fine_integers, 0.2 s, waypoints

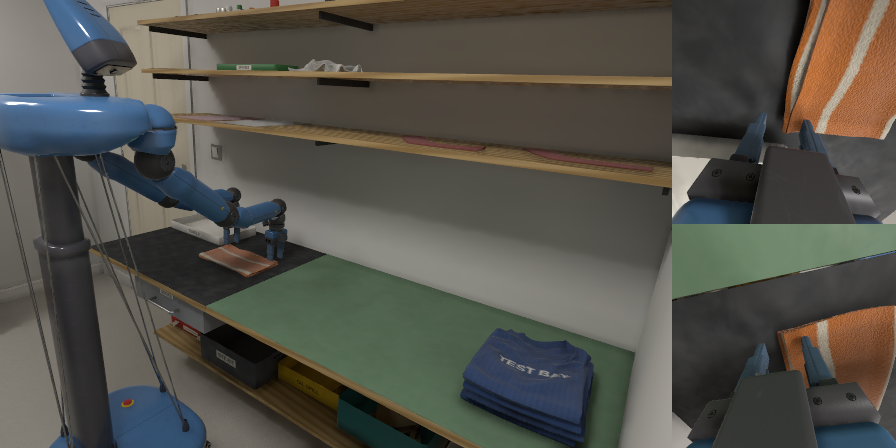R 661 -139 38, -7 0 -100, -100 1 7, 48. L 664 156 38, -7 0 -100, -100 1 7, 49. Base. Camera -627 -1416 758, 77 57 -30, 60 -80 4
66077,-13862,3808,21768,-21950,-706,4840,66353,15620,3772,21782,-21973,-795,4868,0,0,0

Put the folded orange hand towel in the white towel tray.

67229,-13814,4471,21833,-21999,-659,5434,67448,15636,4480,21822,-22006,-671,5318,-47,-1,0
